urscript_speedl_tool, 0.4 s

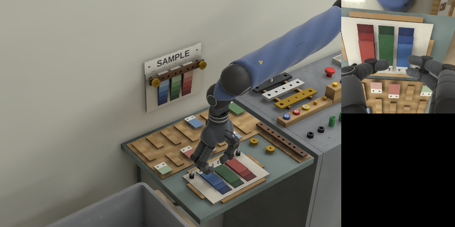R 138 1170 1379, 0 100 0, -81 0 -59, 38, tips 0 -31 159, 15 29 160, -15 29 160. Base. Camera 1225, 0 57 82, 100 0 0

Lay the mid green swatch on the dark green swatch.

speedl(in_tool([-0.146, -0.182, -0.004, 0.00, 0.00, 0.00]), a=5)
rq_move(192)
set_thumb([0.000, 0.000, 0.000])
set_index([0.000, 0.000, 0.000])
set_middle([0.000, 0.000, 0.000])
set_base([0.000, 0.000, 0.000])
